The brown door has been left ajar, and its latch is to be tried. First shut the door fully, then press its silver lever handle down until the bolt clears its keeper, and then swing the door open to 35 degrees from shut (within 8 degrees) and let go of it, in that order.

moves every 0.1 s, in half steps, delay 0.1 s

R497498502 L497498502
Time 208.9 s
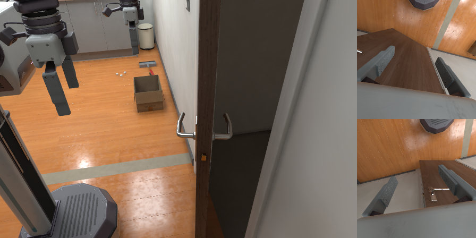C536 R439567362500600500483500599104e380491341 L458580473500600500483500599104e409502512

Re502494508
Re497486515
Re492480523
R511512508507502496460 L487500518e493496516
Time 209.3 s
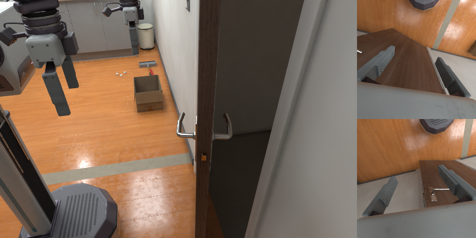C536 R439567362500600500483500599104e379490342 L458580473500600500483500599104e409502511

R537536516519508489500 L470500549e476484548
R557556524528514484500 L456498573e466482574
R559562529531514483500 L450498578
R556562531533514482500 L449498581e459490578
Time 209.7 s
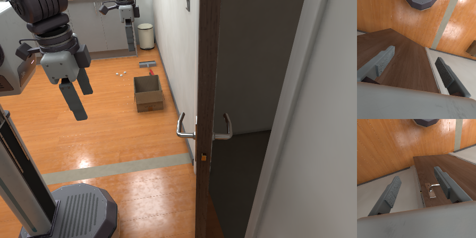C536 R447575365507599514489487599078e381496337 L452580483500600500483500599104e405499520

R551558531533514482500 L451500580e453486567
R548554533533516482500 L460498564e461488549
R546552534531516483500 L477498533e482496521
R542552534532514484500
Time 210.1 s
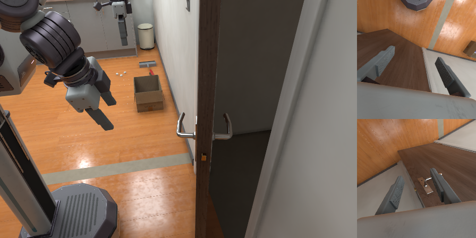C536 R458587371521591534496465594064e384513324 L443580497500600500483500599104e396497535

R539552533532514484500
R536550535534516483500
R529544536534516483500
R525540537532516484500
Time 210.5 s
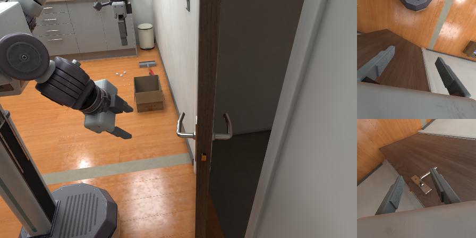C536 R466598378534579552501445583064e384533315 L444580497500600500483500599104e395497536

R521540538532516484500
R520538537531518485500
R519536535531518485500
R517532534531520485500
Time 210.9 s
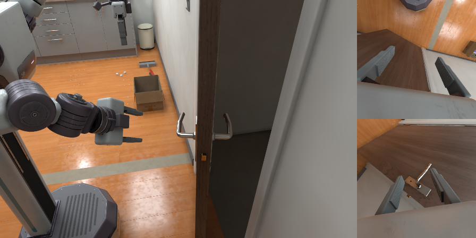C536 R471605384546564562503429571064e382553311 L443580498500600500483500599104e395497536

R514530533532520484500e484570500
R511526533530520484500e477594504
R510524531530520484500e474622515
R509524529529522486500
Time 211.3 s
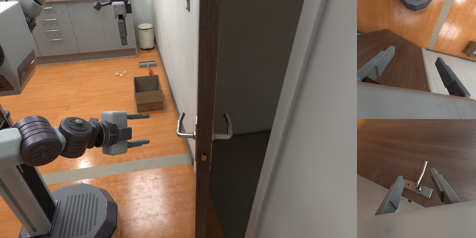C536 R475613392563542566503414551064e378569311 L444580497500600500483500599104e395496536

R509520529528522484500
R510514526527522483500
R510516526527524483500
R510514522526524485500
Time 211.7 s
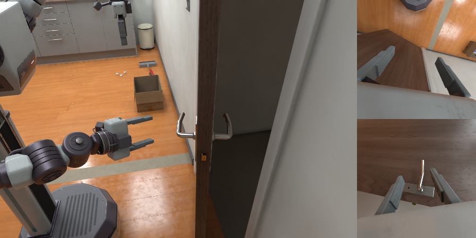C536 R478617397576521561500405532064e371594317 L444580497500600500483500599104e395497536

R509510520525524484500
R510506517524526482500
R511506517523526483500
R512504514523526483500
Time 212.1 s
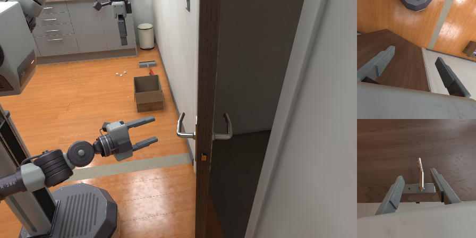C536 R480619401587501549493401515064e364617331 L444580497500600500483500599104e395497536

R511502512522528481500
R508498510516522484500
hold
hold
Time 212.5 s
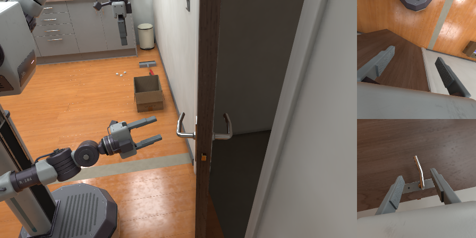C536 R483620403593486533483401504064e360633349 L444580498500600500483500599104e395497535

hold
hold
hold
L495498503
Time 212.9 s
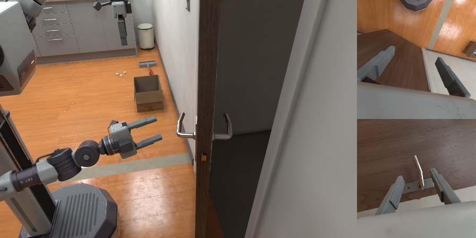C536 R483620403593485533483401504064e360633350 L444580497500600500483500599104e395497535

R497496502
L495498503
L497498502
hold
hold
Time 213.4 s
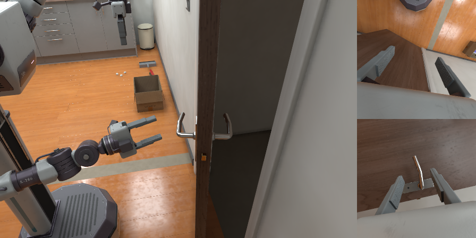C536 R483620403593486533483401504064e359633350 L443580498500600500483500599104e395496536

R534488511494500501500
R569480521488502500486
R592476529488502500500
R586486532496500500460
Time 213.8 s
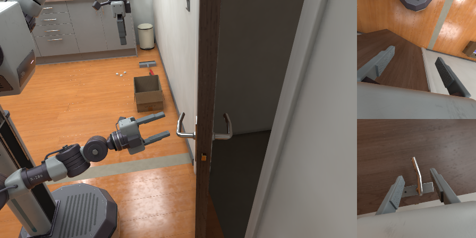C536 R490617405593487533483402508063e367634352 L443579498500600500483500599104e395496536

R568488528498498501460
R545492519501500502460
R521494509500500500461
R505496504500500500500
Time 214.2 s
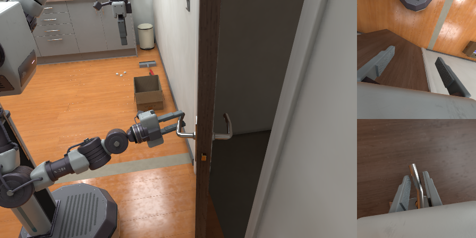C536 R505615410594488533484402510026e381635358 L443580498500600500483500599104e395496536

hold
hold
R518498499500496500500
R539498497502492499500
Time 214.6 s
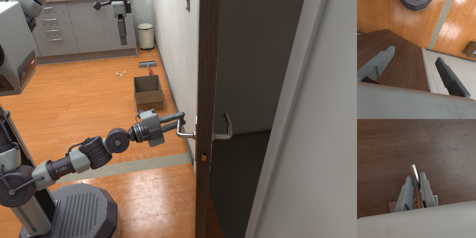C536 R506615410594488533484402511017e382635359 L443580498500600500483500599104e395496536

R563498495503488501500e562472493
R575498495504486500500e573466496
R579498497504486500500
R578498500504486500500
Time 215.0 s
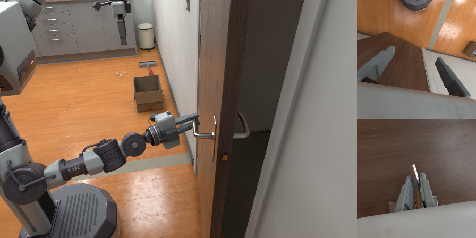C536 R519615409590489542483402510017e393629357 L443580498500600500483500599104e395496536

R575498504504486500500
R572498506504486500500
R561498507504488500500
R548498508504490500500
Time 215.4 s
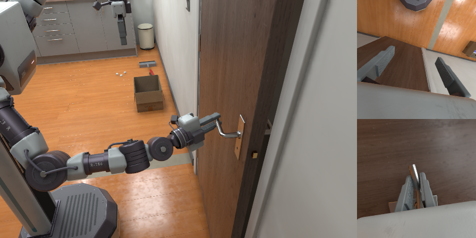C536 R536615409586489550482402508017e409621361 L443580498500600500483500599104e395496536

R533498509504492500500
R525498509504494500500
R521498509504494500500
R523498508
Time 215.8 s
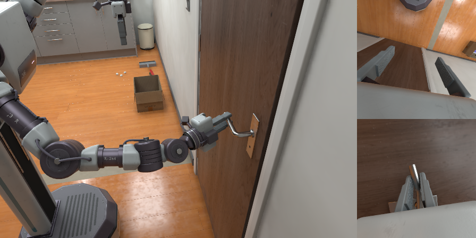C536 R543615409583488554481402508017e419614365 L443580498500600500483500599104e395496536

R532498508504496503500
R537498509504496503500
R532498508
R521498509
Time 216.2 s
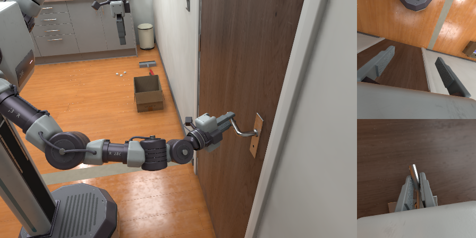C536 R546618409582491557483402509021e424609367 L443579498500600500483500599104e395497536

R498522497492504514500
R494542494492502514500 L492498502
hold
L503500496
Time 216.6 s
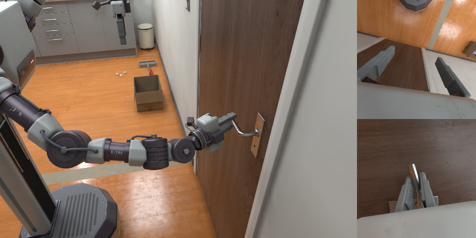C536 R547616410582491556482402511017e425609367 L442579499500600500483500599104e395496536

hold
R494532494
R495540496494498506500
R495550496485498502500
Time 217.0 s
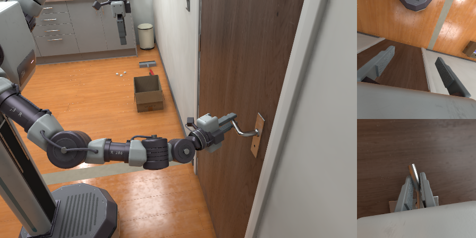C536 R547617410582492556482402512017e425609367 L443580498500600500483500599104e395496536

R497560495475498500500
R498566492468498500500
R499568487463500500500
R497568483463502500500
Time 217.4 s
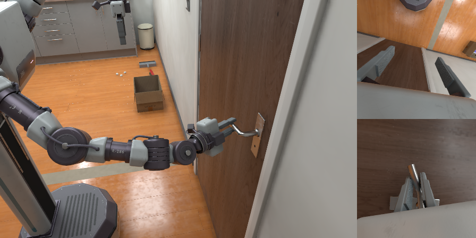C536 R547622409581500558477408532018e427606366 L442579498500600500483500599104e395496536

R497568479462502501500
R498568476462500501500
R500570470462500501500
R500568468464502502500
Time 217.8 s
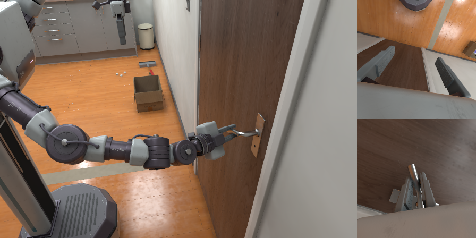C536 R548628407582511556472422556018e427603364 L442579499500600500483500599104e395497536

R499558473478502505500
R497550479490502508500
hold
hold
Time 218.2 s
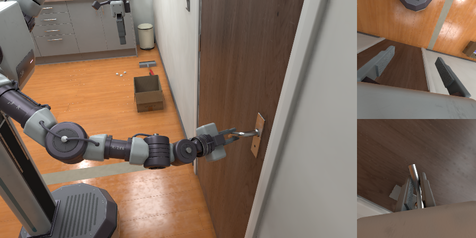C536 R548630405582516554470431566017e428602363 L442579499500600500483500599104e395497536

hold
R484548479500506512500
R467548477500508512500
R438548475500510509500
R415546474503514510500e416550435
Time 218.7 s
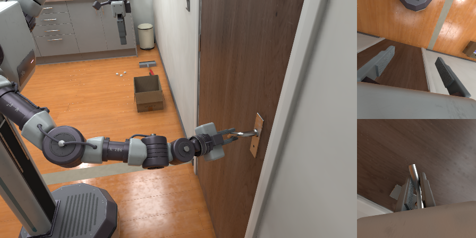C536 R546630405584517552472431567017e425604360 L443580499500600500483500599104e395497536

R395538483515516510500e401554436
R384528493526518511500e397554450
R386518504533518509500e399554467
R390512508534518508500e405550482
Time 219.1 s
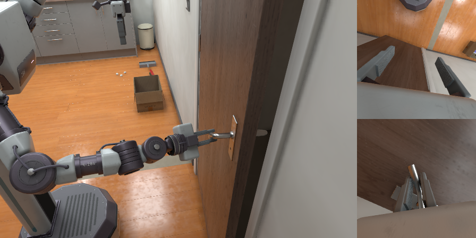C536 R527630404589514544480425563019e406614347 L442580499500600500483500599104e395496536

R395510513533518507500e410548495
R394508515532518505500e413548507
R396508519530518504500e414552523
R395508522529518502500e413556537
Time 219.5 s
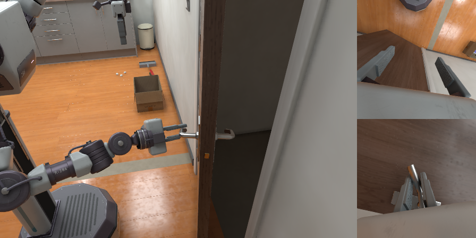C536 R505626408594505534488413548019e387624345 L443580499500600500483500599104e395496536

R396506523528518501500e413558553
R395506526526518502500e409556567
R397504530525518500500e406554582
R400504530523518501500
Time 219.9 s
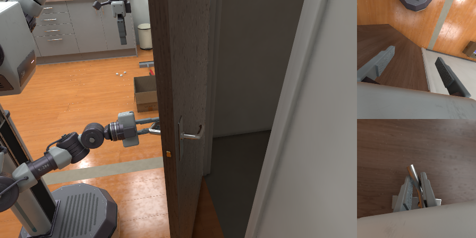C536 R483623414598498521491407535020e369635355 L443580499500600500483500599104e395497536

R400504535522518499500
R403504536521518500500
R416502530520514498500
R435502523520510498500
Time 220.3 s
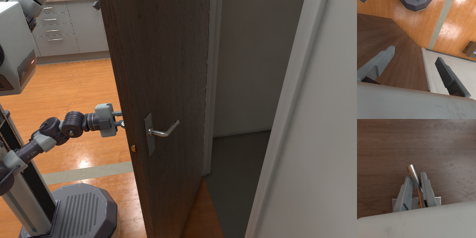C536 R466621421599493509491404526020e348644376 L443580499500600500483500599104e395497536

R457504513518508499500
R471506505516504500500 L502500492
R485508497
hold
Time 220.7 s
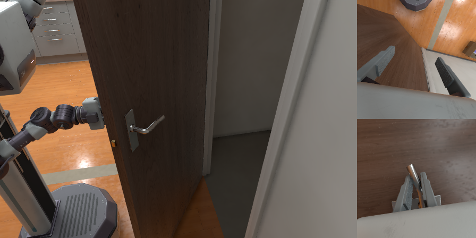C536 R453618427599490500490402517020e338644388 L443580499500600500483500599104e395497535

R495512491505500502500
hold
hold
R493514492505500502540
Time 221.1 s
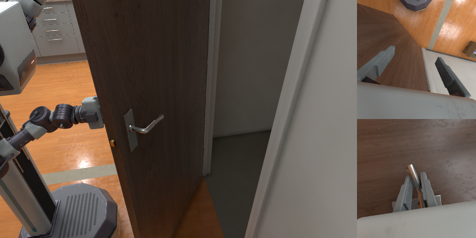C536 R453618427599490500490402516020e337644388 L443580498500600500483500599104e395497536

R493514495504498503540
R492510498503496501540
R493508504501494502540
R485510522499486503540
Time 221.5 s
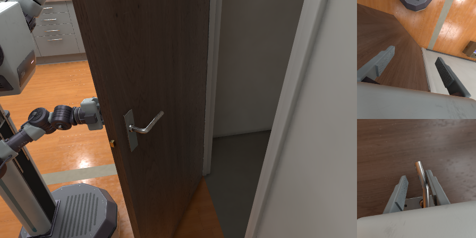C536 R452619427600490501490401514047e337643387 L443580498500600500483500599104e395497536

R472508541497476502540
R462510551497468502540
R458510553495464503537
R461508554494464501500
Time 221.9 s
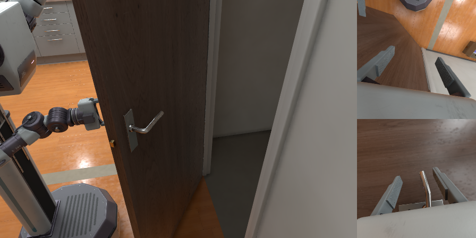C536 R447621435598493519490402515080e335642379 L443580498500600500483500599104e395497536

R459510555494464501500
R459510555495464503500
R460510552495466503500e534484442
R473506533497476502500e529490461
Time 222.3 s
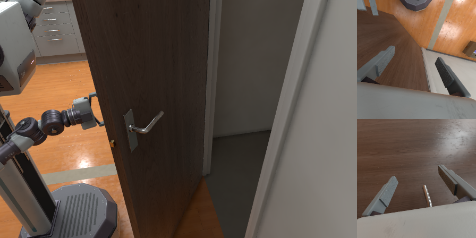C536 R440623445591495540488402516104e338639367 L443580498500600500483500599104e395497536

Re515496482
hold
hold
hold
hold
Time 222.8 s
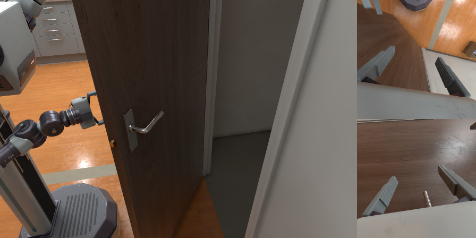C536 R436624449587497550487402516104e341638362 L443580498500600500483500599104e395497536

hold
R499500498
hold
R497500499
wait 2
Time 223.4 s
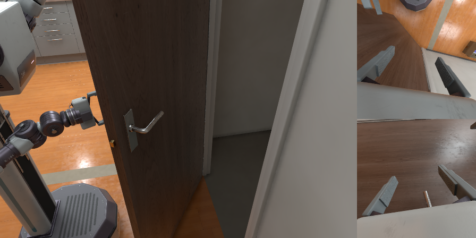C536 R436624449587497550487402516104e341637362 L443580498500600500483500599104e395497536

hold
hold
hold
hold
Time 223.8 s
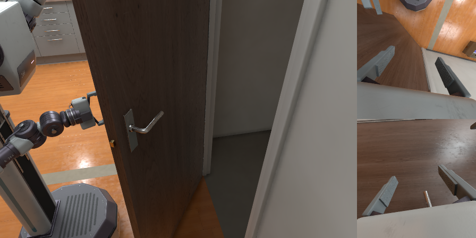C536 R436624449587497550487402516104e341637362 L443580498500600500483500599104e395497536

hold
hold
hold
hold
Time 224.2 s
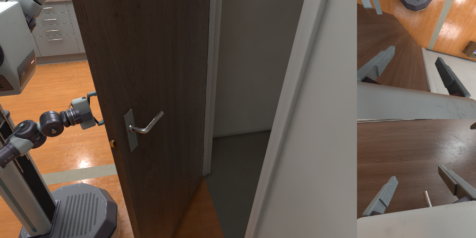C536 R436624449587497550487402516104e341637362 L443580498500600500483500599104e395497536

done
